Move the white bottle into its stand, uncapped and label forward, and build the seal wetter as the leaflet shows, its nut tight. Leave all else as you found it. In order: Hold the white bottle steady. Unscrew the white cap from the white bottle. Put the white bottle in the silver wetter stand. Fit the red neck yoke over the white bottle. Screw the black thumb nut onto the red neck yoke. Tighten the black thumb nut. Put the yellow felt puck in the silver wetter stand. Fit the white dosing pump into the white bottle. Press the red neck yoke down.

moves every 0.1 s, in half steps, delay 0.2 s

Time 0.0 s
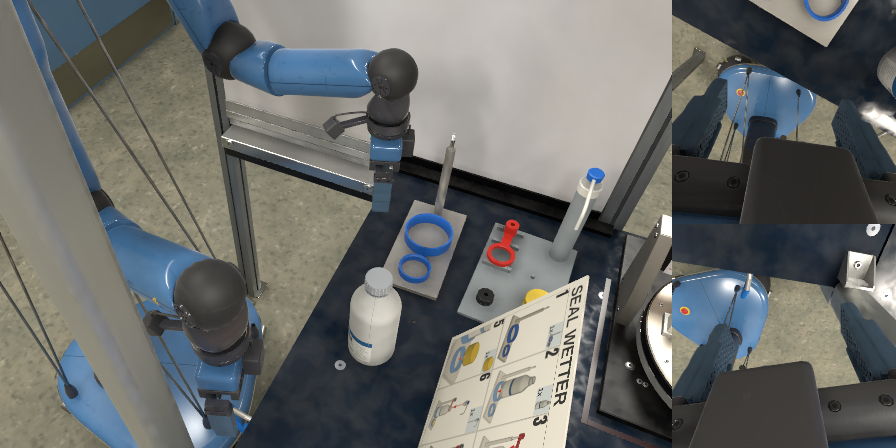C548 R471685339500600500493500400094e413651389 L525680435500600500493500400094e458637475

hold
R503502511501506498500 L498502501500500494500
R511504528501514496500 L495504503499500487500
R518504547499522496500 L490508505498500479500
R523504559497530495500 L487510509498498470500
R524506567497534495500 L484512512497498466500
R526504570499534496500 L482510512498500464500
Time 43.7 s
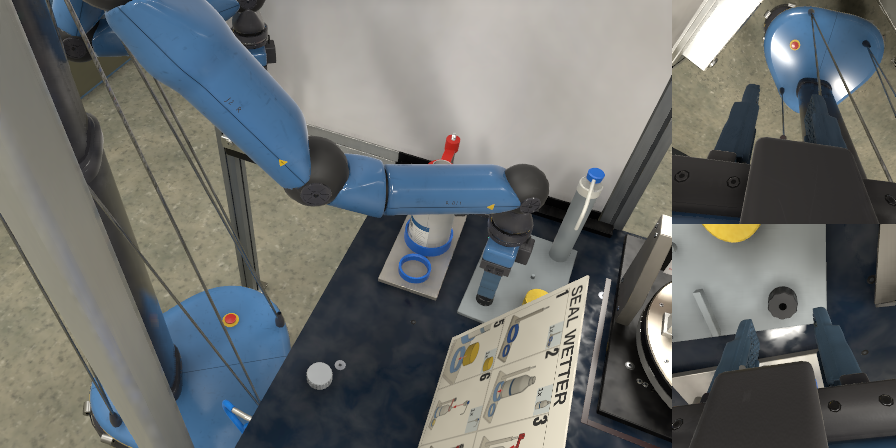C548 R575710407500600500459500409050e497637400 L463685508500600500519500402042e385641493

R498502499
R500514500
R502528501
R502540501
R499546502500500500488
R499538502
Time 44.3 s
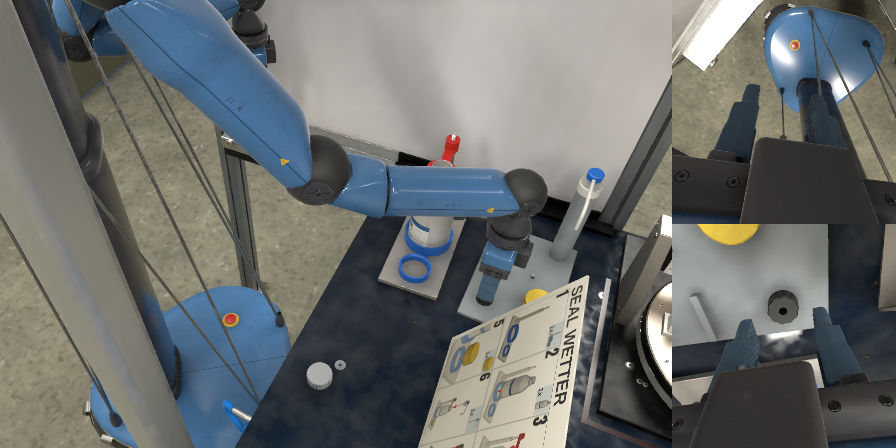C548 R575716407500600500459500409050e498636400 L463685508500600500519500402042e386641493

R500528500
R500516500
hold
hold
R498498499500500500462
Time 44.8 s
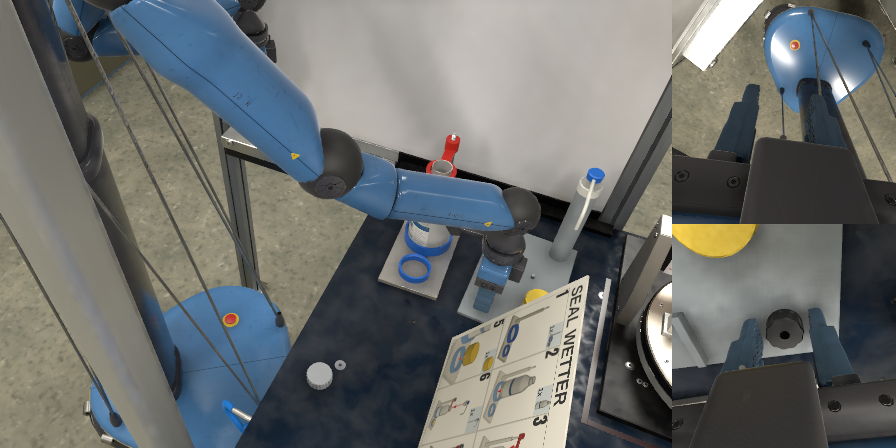C548 R575723407500600500459500409038e501634400 L463685508500600500519500402042e386641493

hold
R500500500
hold
hold
hold
hold
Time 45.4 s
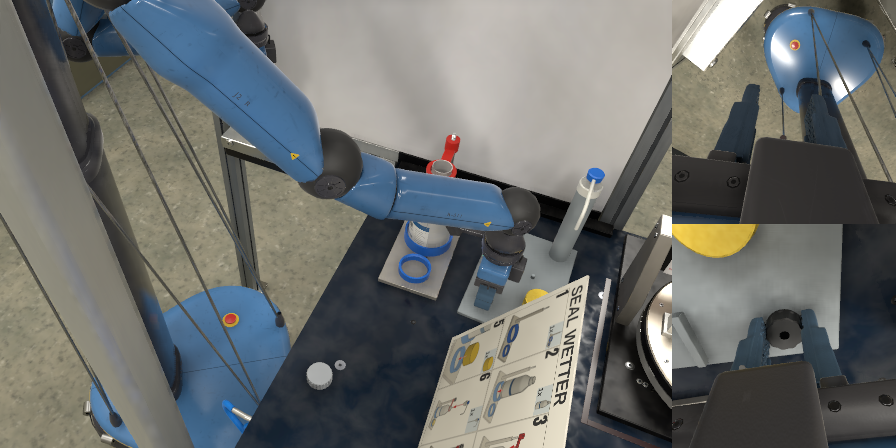C548 R575723407500600500459500409031e501634400 L463685508500600500519500402042e386641493

hold
R502500501
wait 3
R498480499
R500460500500496500500
R505450497500482500500
R507444496499464502500
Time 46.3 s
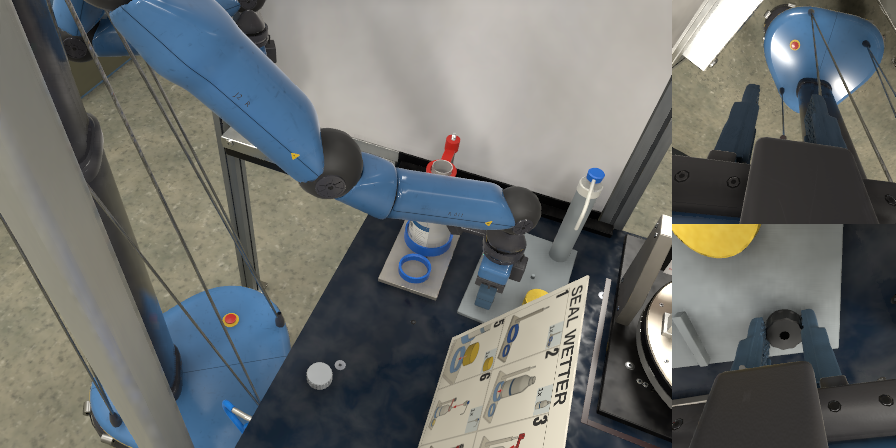C548 R575720407500600500459500409031e499636400 L463685508500600500519500402042e386641493

R512440495499444502500
R516438494501428502500
R517432492501420502500
R517426492500418500500
R513424491500418500500
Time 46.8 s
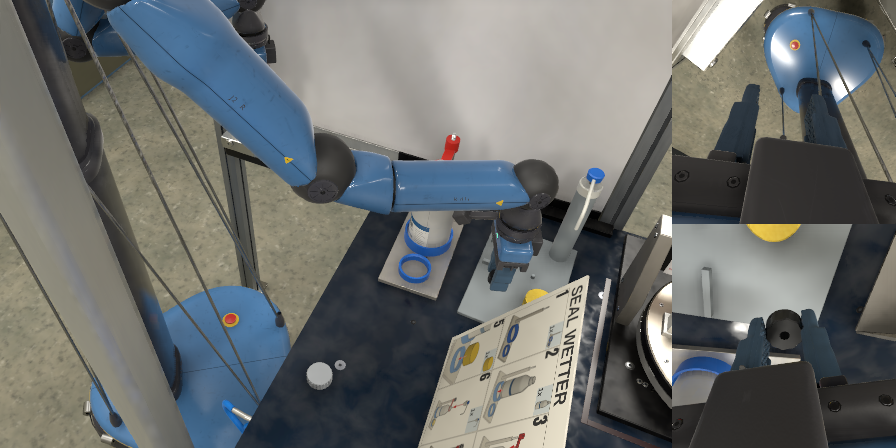C548 R579702406499600500515500401031e500635399 L463685508500600500519500402042e386641493

R512426493500422500500
R512438495500434500500
R509454496500448500500
R505476497499472502500
hold
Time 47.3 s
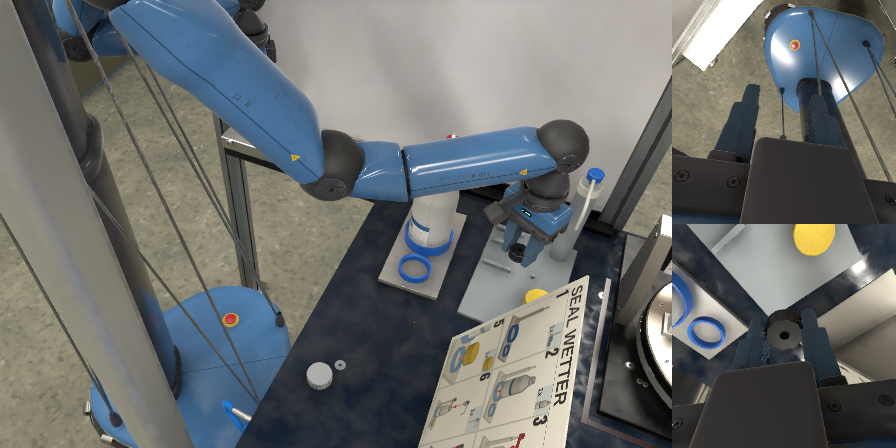C548 R582684404500600500573500431031e503633399 L463685508500600500519500402042e386641493

R500500500500498500500
hold
hold
B499500500
B492503501
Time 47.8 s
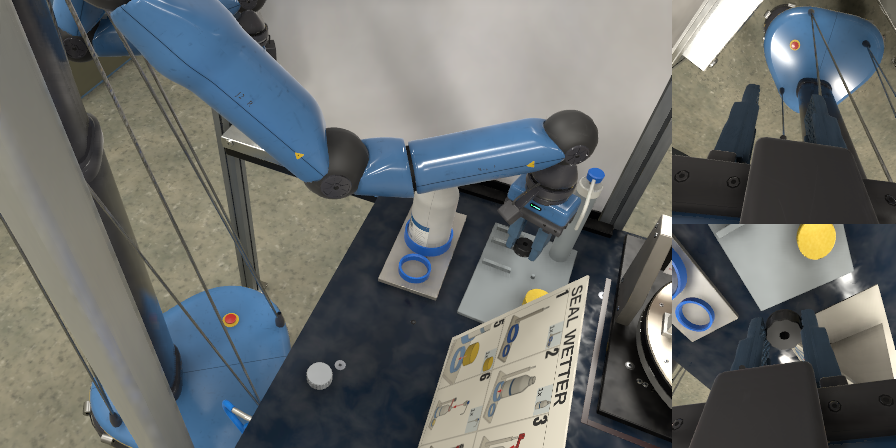C548 R582683404499600500576500435031e503633399 L463685508500600500519500402042e386641493

B480509502
B468515502
B460518502
B456519503
B458518503
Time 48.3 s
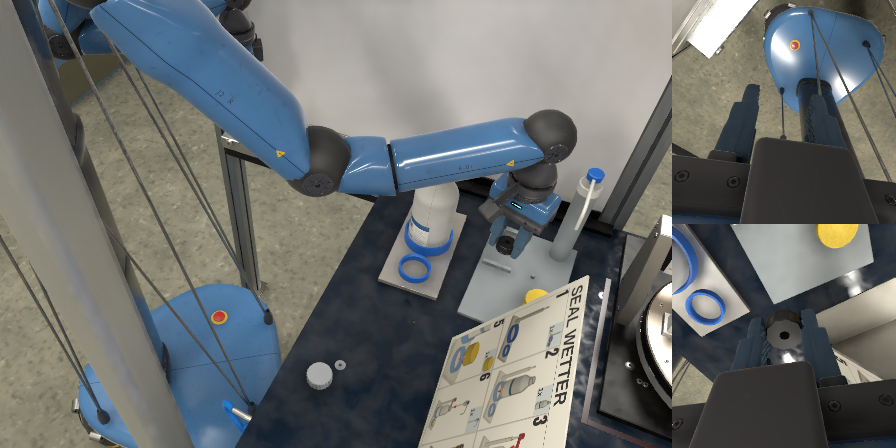C548 R570684408499600500576501435031e490633402 L450686511499600500520500402042e372641496

B465515503
B477510502
B491504500
hold
hold
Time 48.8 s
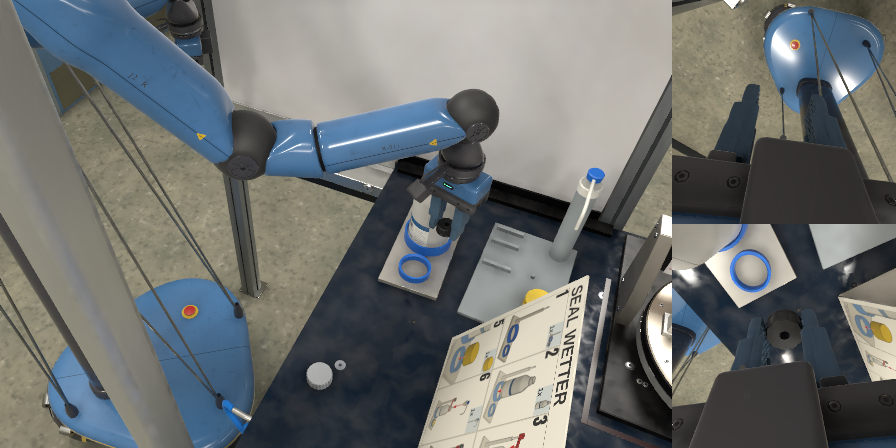C548 R551682413500600500576500435031e473633406 L431685515501600500521500402042e354641499

hold
hold
hold
hold
hold
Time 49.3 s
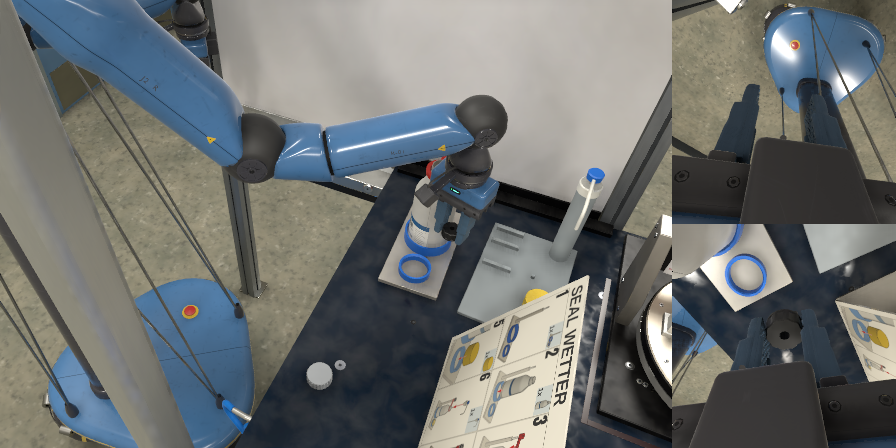C548 R552683413500600500576500435031e474633406 L431685515500600500521500402042e355641499

hold
hold
R506486508500476500500
R509466519500450500500
R512450531500432500500
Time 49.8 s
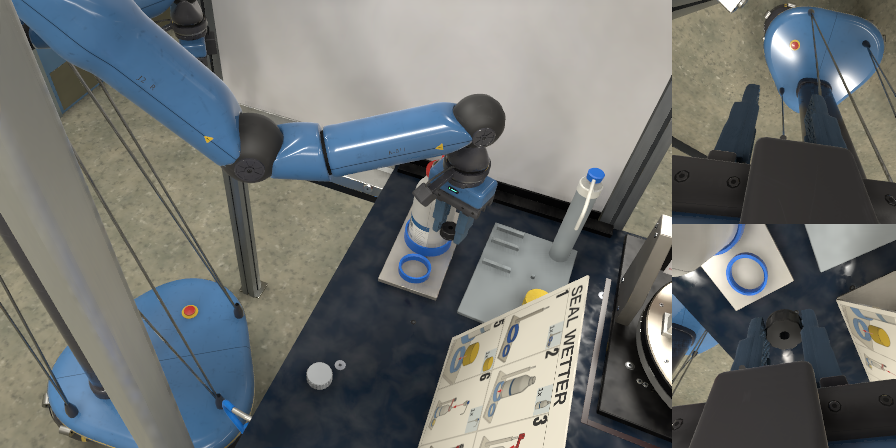C548 R553682413499600500581500441031e474632407 L432685515500600500521500402042e355641499

R514446537500422500500
R516444544500418500500
R517448549500416500500
R514454554500414500500
R510458559500416500500
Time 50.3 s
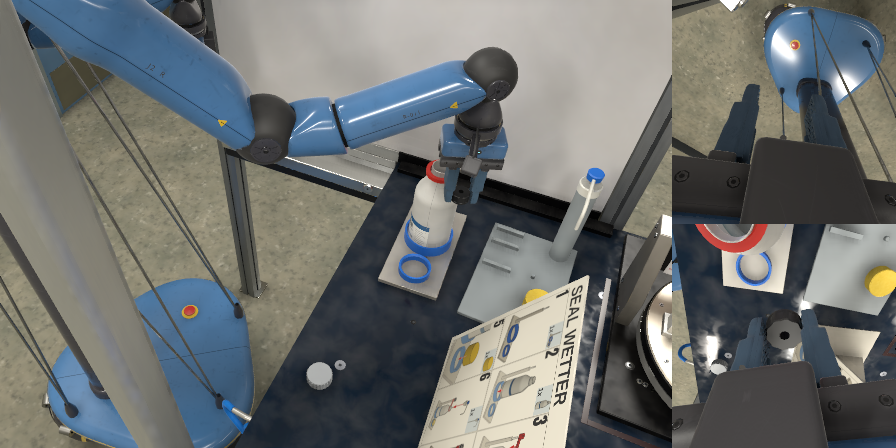C548 R557668424500600499599500511031e480627412 L432685515500600500521500402042e355641499

R507464564500416500500
R505472568500416500500
R503482570502416501500
R501492569502414501500
R500502571502414501500
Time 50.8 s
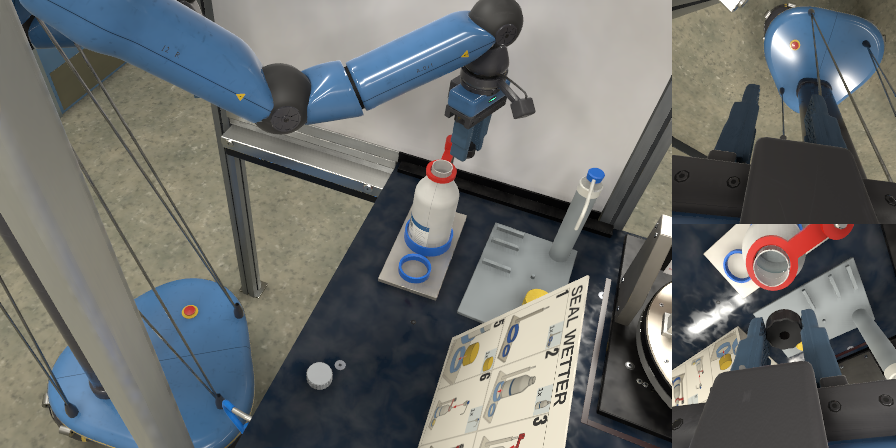C548 R559659444500600500554500584031e485620421 L432685515500600500521500402042e355641499

R499508568500418500500
R496510557500428500500
R496510545502442501500
R497506524502468501500
R500502506501490498500
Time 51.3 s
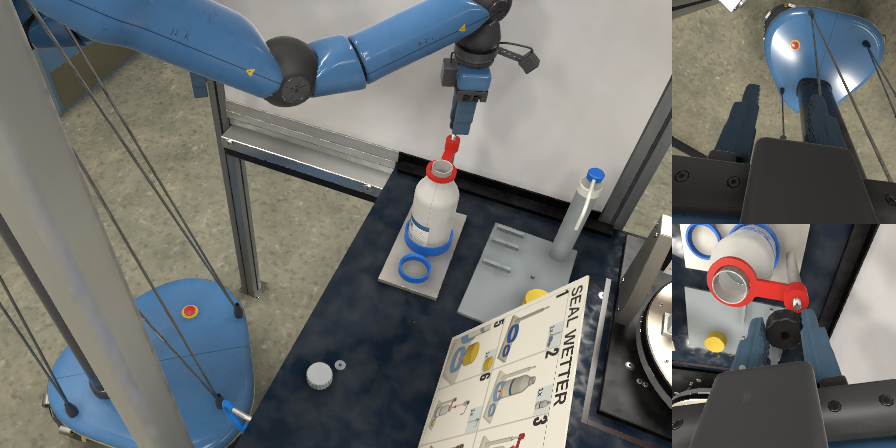C548 R559662459500600500491500600031e486616429 L432685515500600500521500402042e355641499

hold
hold
hold
hold
hold
R498500499
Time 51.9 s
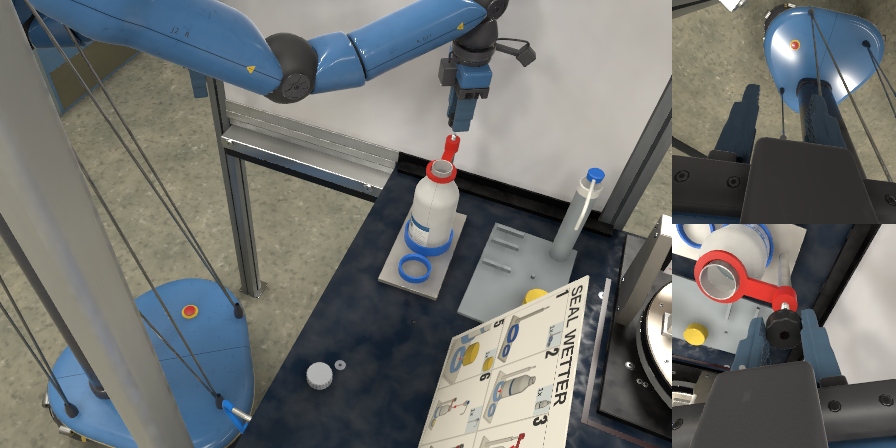C548 R559662459500600500489500599031e486616429 L432685515500600500521500402042e355641499

hold
hold
hold
R499514502
R499530502
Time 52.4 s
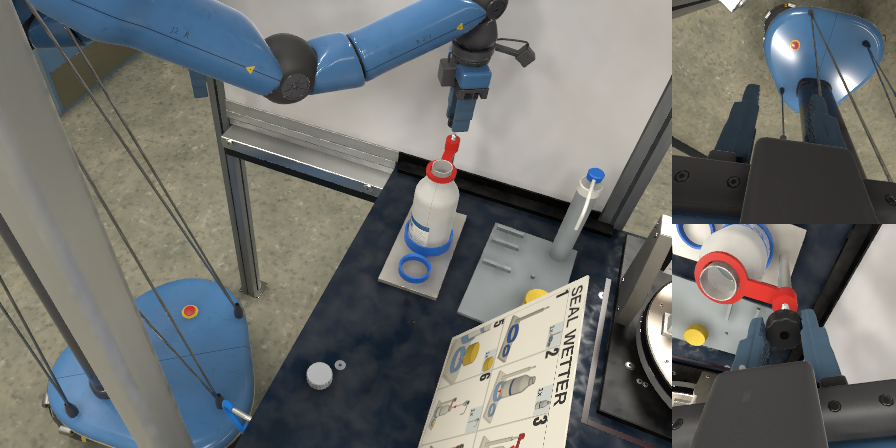C548 R559662459500600500489500599031e485616429 L432685515500600500521500402042e355641499

R499528502
R500518500
R500514500
R500514500
hold
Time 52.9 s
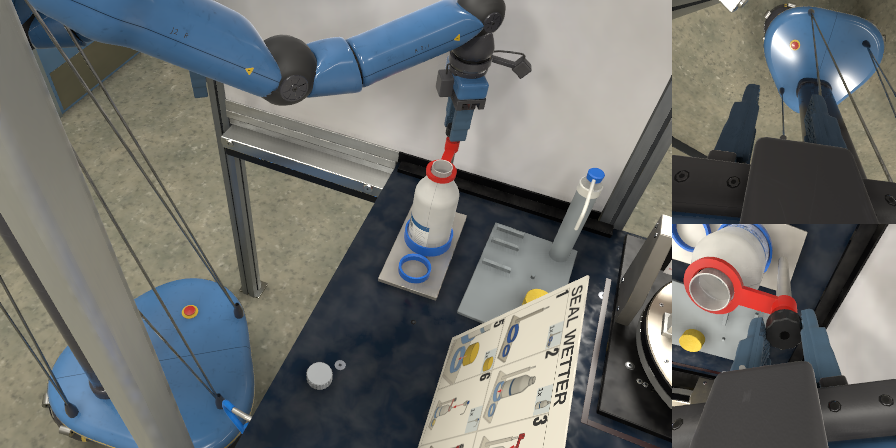C548 R559668460500600500489500599031e485617429 L432685515500600500521500402042e355641499

hold
R498500499
hold
R498500499499506502500
R498500499500546500500
R498500499500588500500
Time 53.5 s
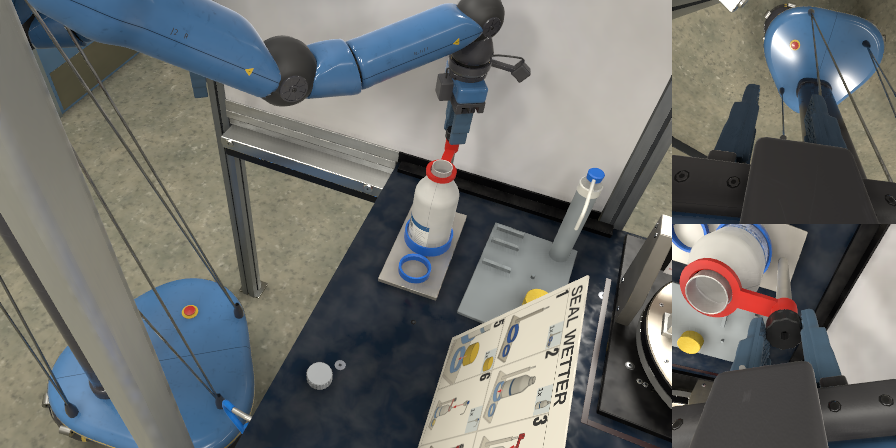C548 R559669460500600500491500600031e485616429 L432685515500600500521500402042e355641499

R498500499499604502500
R498500501500608500500
R498500501500608500500
R498500501500608500500
R498500501500608500500
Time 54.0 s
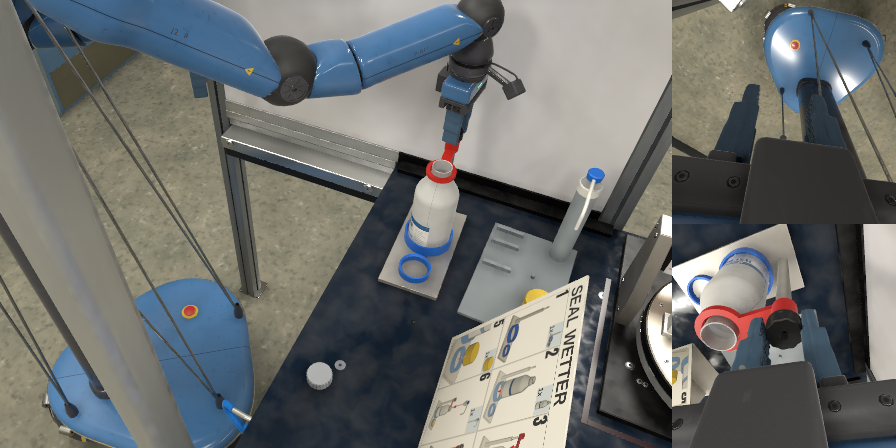C548 R559669460500600500568500573031e485617429 L432685515500600500521500402042e355641499

R499500502500608500500
R499500502500608500500
R500500500500608500500
R500500500500608500500
R499500502500610500500
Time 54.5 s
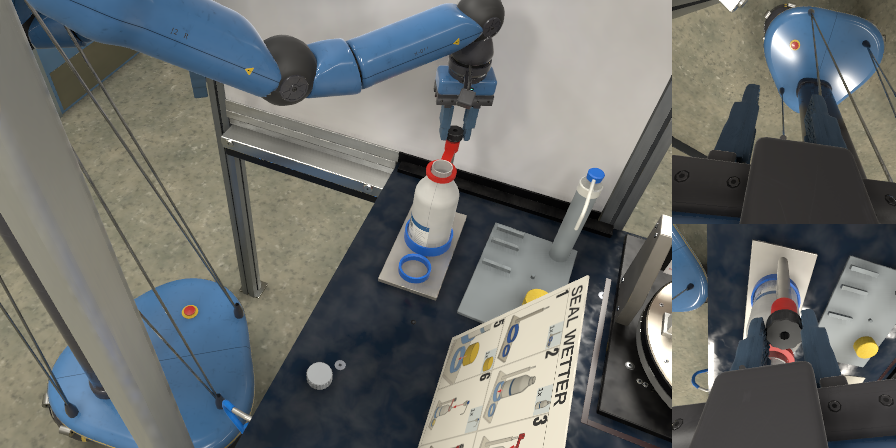C548 R559670460500600500598500479031e485616429 L432685515500600500521500402042e355641499

R499500502500608500500
R499500502500608500500
R500500500500610500500
R500500500500608500500
R500500500500608500500
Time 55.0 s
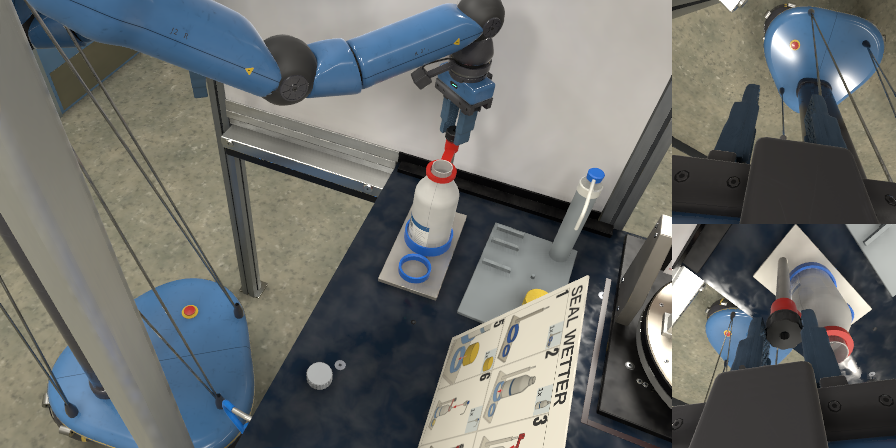C548 R559670460500600500522500402031e485616429 L432685515500600500521500402042e355641499

R500500500500608500500
R500500500500610500500
R500500500500610500500
R500500500498608499500
R500500500498608499500
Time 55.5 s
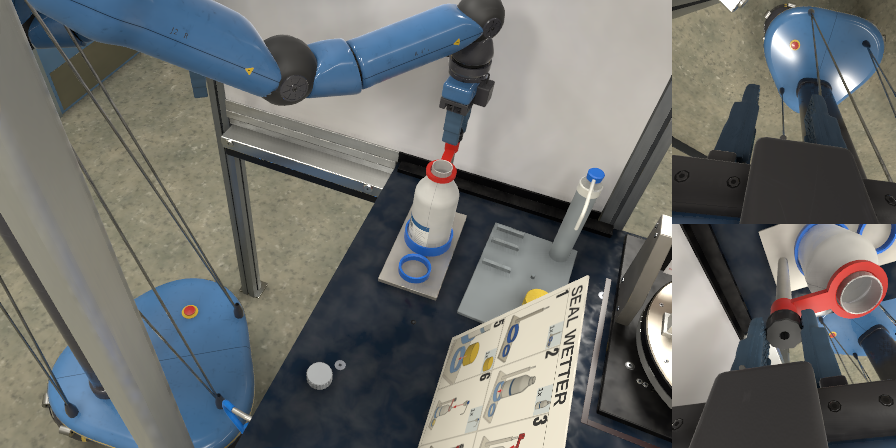C548 R559670460500600500434500424031e485616429 L432685515500600500521500402042e355641499

R500500500498608499500
R500500500498608499500
R500500500498608499500
R500500500498608499500
R498500499498608499500
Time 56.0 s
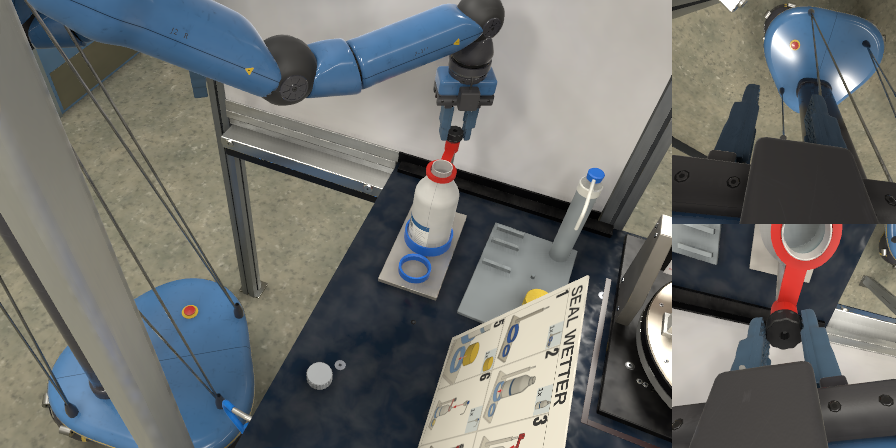C548 R559670460500600500404500527031e485616429 L432685515500600500521500402042e355641499

R498500499498600499500
R498500499498564499500
hold
hold
hold
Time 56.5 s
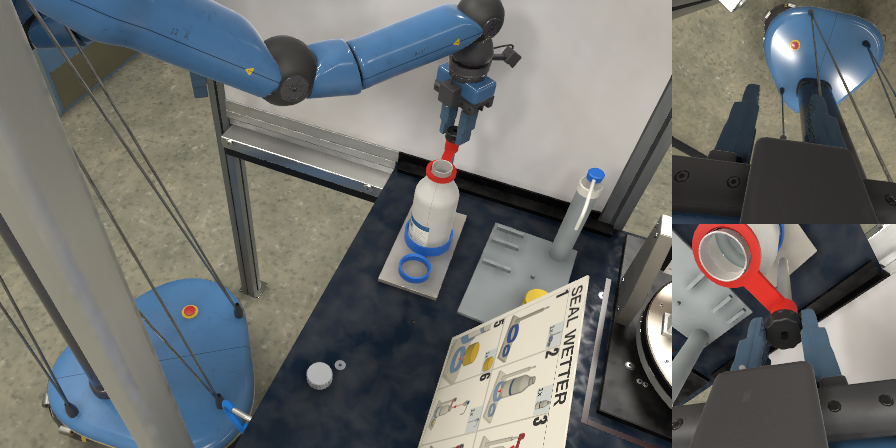C548 R559670460500600500443500582031e485617429 L432685515500600500521500402042e355641499

R498500499500500500510
hold
hold
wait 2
R500500500
R500500500500476500500
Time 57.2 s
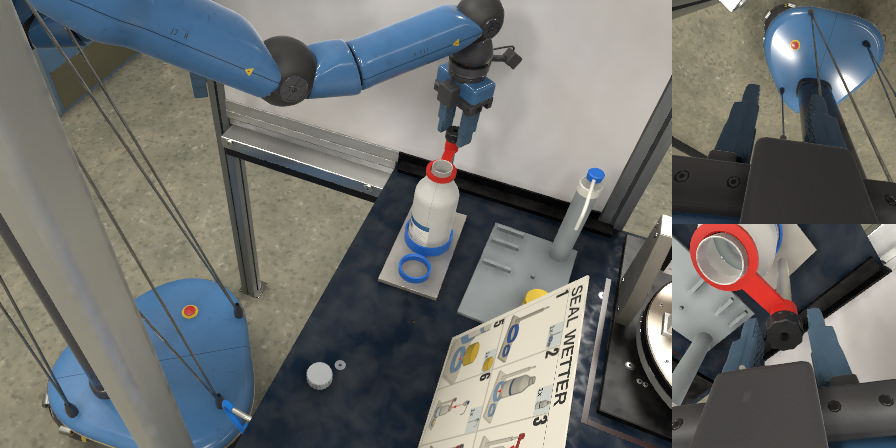C548 R558670460500600500444500583041e485617429 L432685515500600500521500402042e355641499

R500498500500432500500
R500498500500400500500
R500500500500392500500
R500500500500392500500
R500498500500390500500
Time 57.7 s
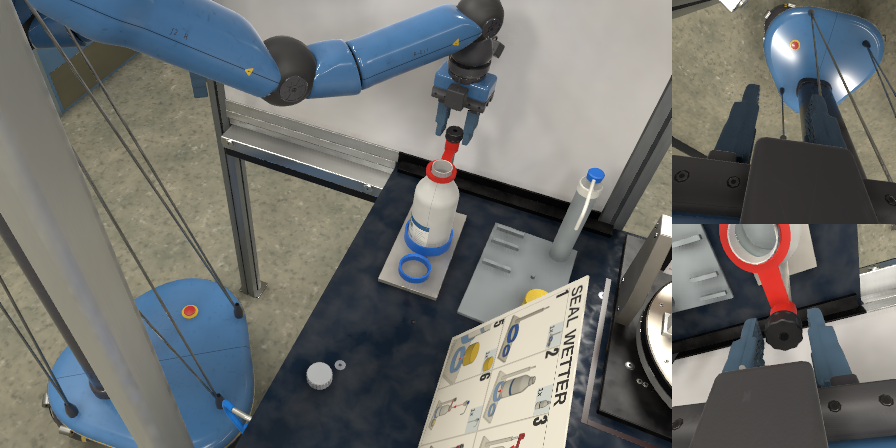C548 R559670460500600500405500531041e485617429 L432685515500600500521500402042e355641499

R500498500500390500500
R500500500500392500500
R500500500500392500500
R500500500500392500500
R498500499500390500500
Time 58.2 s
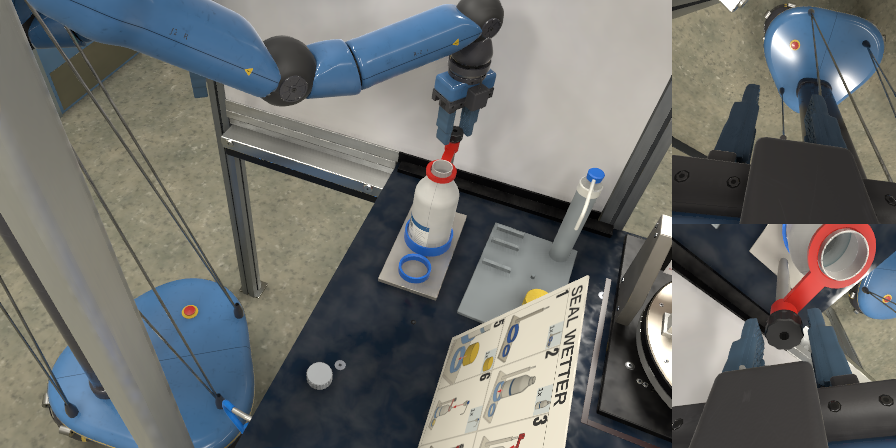C548 R559670460500600500425500434041e485617429 L432685515500600500521500402042e355641499

R498500499499390502500
R500498500499392502500
R500498500500392500500
R500500500500392500500
R500500500500390500500
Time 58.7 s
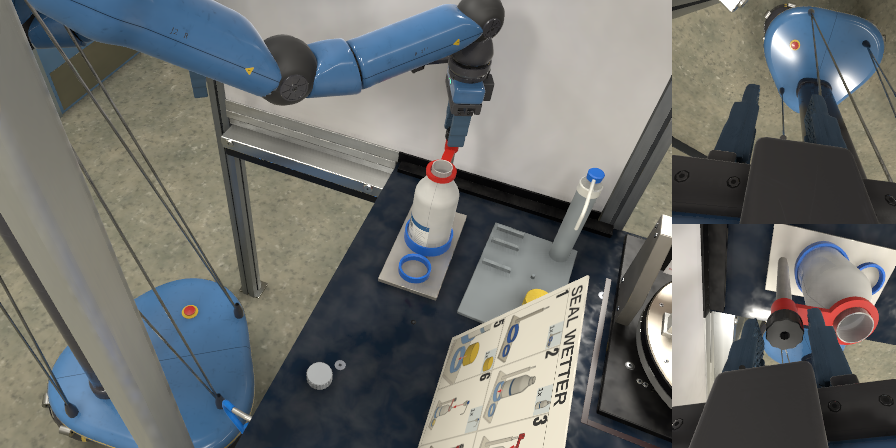C548 R559670460500600500519500402041e485617429 L432685515500600500521500402042e355641499

R500498500500390500500
R498500499500392500500
R498500499500392500500
R500500500500390500500
R500500500500390500500
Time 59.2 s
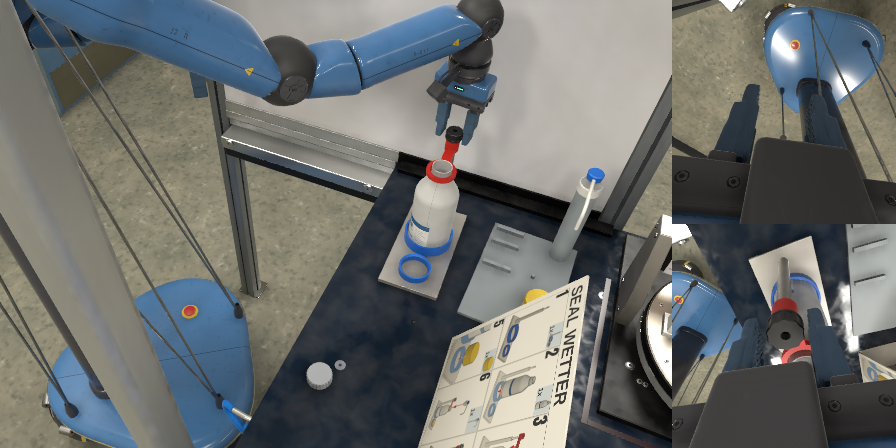C548 R558670460500600500597500477041e485617429 L432685515500600500521500402042e355641499

R500498500500392500500
R500498500500392500500
R500500500500392500500
R498500499500390500500
R498498499500390500500
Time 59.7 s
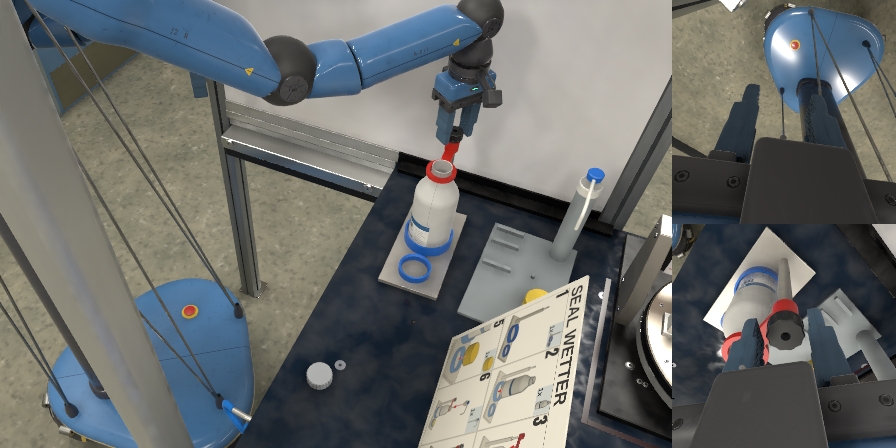C548 R558670460500600500569500572041e485617429 L432685515500600500521500402042e355641499

R500500500500392500500
R500500500500392500500
R500500500500416500500
R500500500500460500500
hold
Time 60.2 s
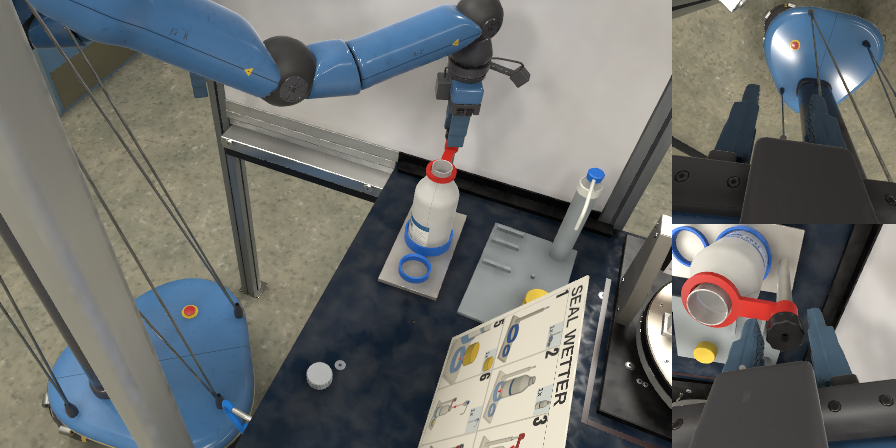C548 R558670460500600500490500599041e485617429 L432685515500600500521500402042e355641499

hold
R500498500500500500460
hold
hold
hold
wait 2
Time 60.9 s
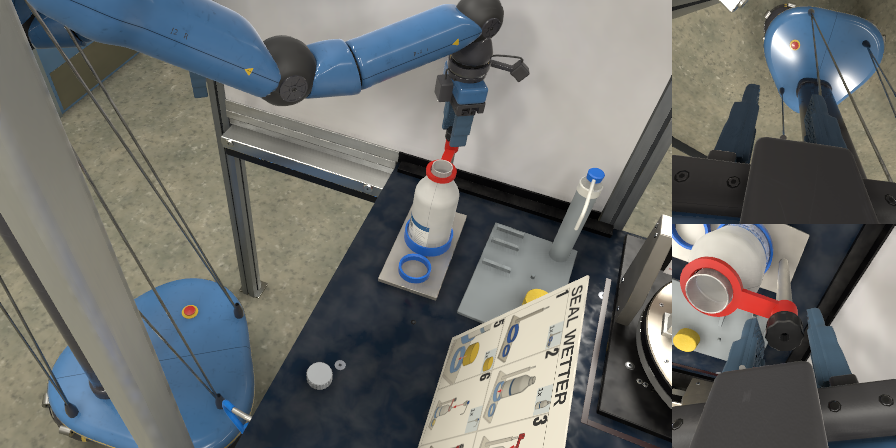C548 R558670460500600500485500599031e485617429 L432685515500600500521500402042e355641499

R498500501500526500500
R498500501500570500500
R498500501500598500500
R498500499500608500500
R498500499500610500500
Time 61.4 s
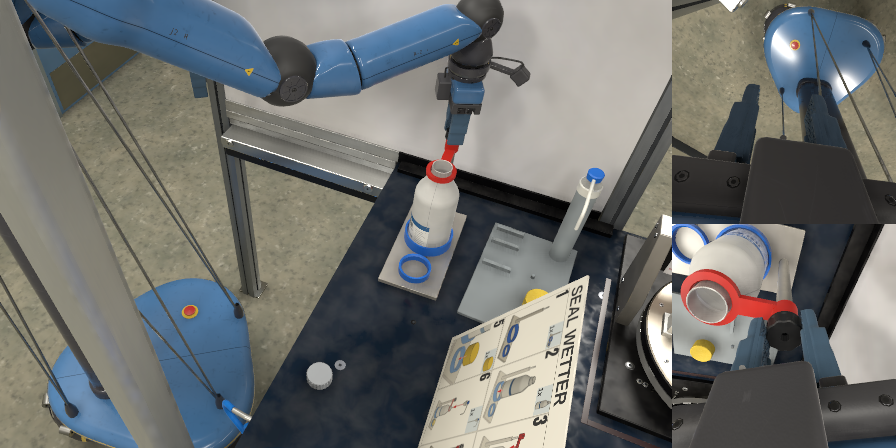C548 R558670460500600500529500596030e485617429 L432685515500600500521500402042e355641499

R498500499500610500500
R498500499500610500500
R498500499500608500500
R498500499500608500500
R496500499500610500500
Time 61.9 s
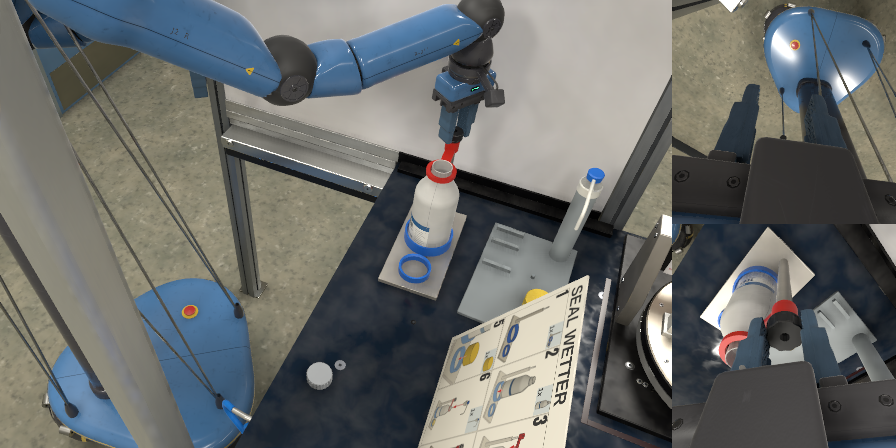C548 R559670460500600500595500533030e485617429 L432685515500600500521500402042e355641499

R496500499500610500500
R496500499498610499500
R496500499498608499500
R496500499500608500500
R496500499500610500500
